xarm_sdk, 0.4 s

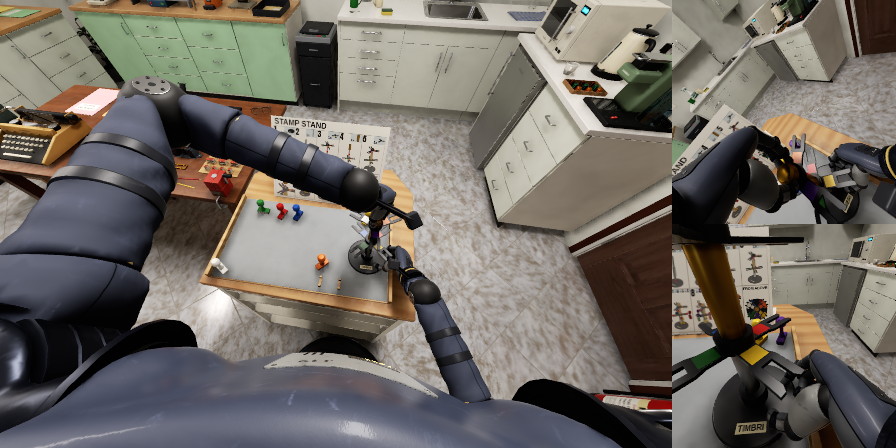R 444 -93 29, 22 58 -78, 94 -34 1, 21, tips 18 22 124, 16 72 125, 6 44 73, -10 41 65, -21 40 59. L 455 -51 241, -1 1 -100, -89 46 1, 21, tips 16 -28 124, 24 -63 125, 6 -65 125, -9 -40 59, -21 -41 53. Base. Head 8 57. Camera 118 10 721, 54 8 -84, 14 -99 0
right.set_servo_cartesian([444.0, -93.0, 28.9, 178.9, -38.5, 70.7])
right.set_gripper_position(186)
right.move_thumb(17.6, 21.9, 124.2)
right.move_index(15.8, 72.3, 125.3)
right.move_middle(6.1, 43.7, 72.5)
right.move_ring(-9.9, 40.6, 65.0)
right.move_little(-21.0, 39.6, 58.7)
left.set_servo_cartesian([455.4, -51.2, 240.9, 179.5, 0.1, -117.5])
left.set_gripper_position(186)
left.move_thumb(16.3, -28.0, 124.3)
left.move_index(23.9, -63.3, 125.4)
left.move_middle(6.3, -64.6, 125.4)
left.move_ring(-9.5, -40.2, 59.0)
left.move_little(-21.4, -40.9, 53.4)
base.move(0.0, 0.0, 0.0)
head.move(8.0, 57.2)

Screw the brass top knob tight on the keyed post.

right.set_servo_cartesian([442.0, -93.3, 21.8, 179.9, -38.0, 70.2])
right.set_gripper_position(213)
right.move_thumb(15.2, 19.9, 124.3)
right.move_index(14.9, 73.7, 125.2)
right.move_middle(6.1, 43.7, 72.7)
right.move_ring(-10.0, 40.6, 64.3)
right.move_little(-21.0, 39.7, 58.3)
left.set_servo_cartesian([456.1, -49.5, 239.9, 179.5, -0.3, -154.8])
left.set_gripper_position(57)
left.move_thumb(14.2, -39.4, 121.3)
left.move_index(23.0, -57.5, 123.5)
left.move_middle(6.1, -58.6, 123.2)
left.move_ring(-10.4, -41.9, 55.8)
left.move_little(-21.5, -42.4, 51.3)
